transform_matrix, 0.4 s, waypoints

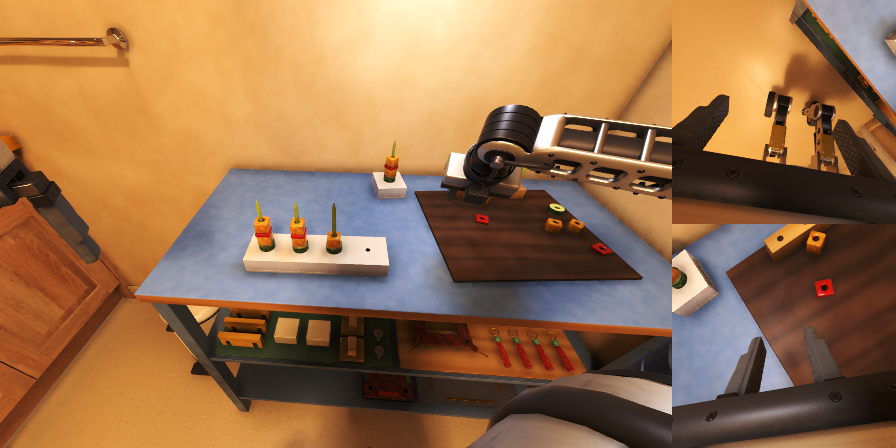R 394 -468 943, 39 -42 -82, -73 -69 0, 41. L 397 169 1054, 0 0 -100, 0 -100 0, 110. Camera 116 -38 1248, 68 -34 -65, -44 -90 0
right matrix: 0.565 -0.726 0.391 0.394 -0.594 -0.687 -0.418 -0.468 0.572 0.003 -0.820 0.943; gripper: 0.041
left matrix: 1.000 0.000 0.000 0.397 0.000 -1.000 -0.001 0.169 0.000 0.001 -1.000 1.054; gripper: 0.110

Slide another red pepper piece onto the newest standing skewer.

right matrix: 0.497 -0.778 0.385 0.404 -0.612 -0.629 -0.479 -0.586 0.615 0.002 -0.789 0.880
left matrix: 1.000 0.000 0.000 0.397 0.000 -1.000 0.000 0.169 0.000 0.000 -1.000 1.054
